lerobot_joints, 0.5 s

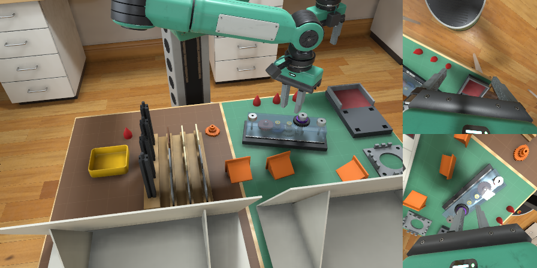R joints 106 14 -108 84 -73 78 132, 623 -6 119, 0 0 -100, -92 -40 0, 28. L joints 91 54 -80 126 97 -98 73, 451 218 153, 0 0 -100, 0 100 0, 110. Torso joints 520. Camera 1158 -494 673, -67 29 -68, 43 90 -5
{"right_j1.pos": 105.9, "right_j2.pos": 14.0, "right_j3.pos": -108.4, "right_j4.pos": 83.7, "right_j5.pos": -73.1, "right_j6.pos": 77.8, "right_j7.pos": 131.8, "right_grip.pos": 26, "left_j1.pos": 91.2, "left_j2.pos": 53.9, "left_j3.pos": -80.3, "left_j4.pos": 126.4, "left_j5.pos": 96.9, "left_j6.pos": -98.1, "left_j7.pos": 73.2, "left_grip.pos": 100, "t1.pos": 520.2}

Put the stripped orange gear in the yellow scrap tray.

{"right_j1.pos": 105.0, "right_j2.pos": 31.4, "right_j3.pos": -107.5, "right_j4.pos": 105.3, "right_j5.pos": -80.4, "right_j6.pos": 77.8, "right_j7.pos": 74.3, "right_grip.pos": 26, "left_j1.pos": 91.1, "left_j2.pos": 53.9, "left_j3.pos": -80.4, "left_j4.pos": 126.4, "left_j5.pos": 96.7, "left_j6.pos": -98.0, "left_j7.pos": 73.1, "left_grip.pos": 100, "t1.pos": 521.2}
